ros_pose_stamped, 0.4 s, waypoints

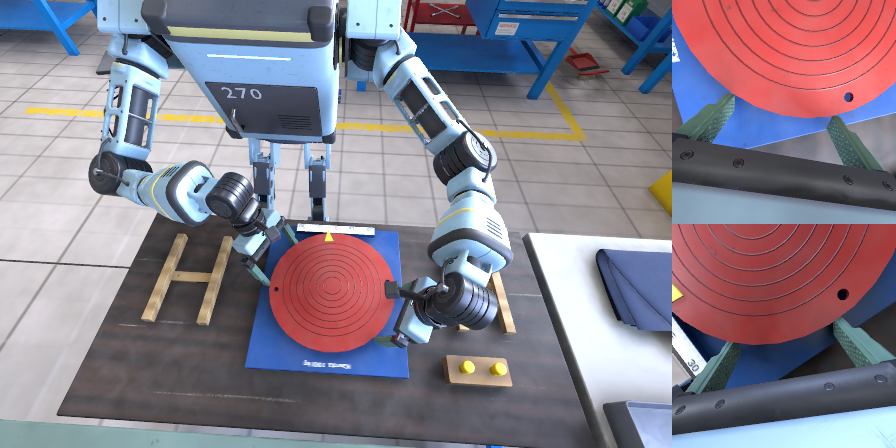R 440 65 30, 17 37 -91, 92 -40 0, 110. L 556 327 36, -17 -37 -91, -91 41 1, 110. Base. Camera 773 209 670, -57 -2 -82, -6 100 2
right_pose: {position: {x: 0.4400, y: 0.0649, z: 0.0301}, orientation: {x: -0.819, y: -0.535, z: -0.174, w: 0.112}}
right_gripper: {position: 0.1100}
left_pose: {position: {x: 0.5563, y: 0.3271, z: 0.0361}, orientation: {x: 0.533, y: -0.820, z: 0.111, w: 0.175}}
left_gripper: {position: 0.1100}
base: {forward: 0.0000, left: 0.0000, turn_left: 0.000}

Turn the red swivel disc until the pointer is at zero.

right_pose: {position: {x: 0.4391, y: 0.0708, z: 0.0319}, orientation: {x: -0.831, y: -0.514, z: -0.182, w: 0.113}}
left_pose: {position: {x: 0.5581, y: 0.3191, z: 0.0352}, orientation: {x: 0.519, y: -0.827, z: 0.117, w: 0.182}}
left_gripper: {position: 0.1098}
base: {forward: -0.0001, left: 0.0001, turn_left: 0.000}
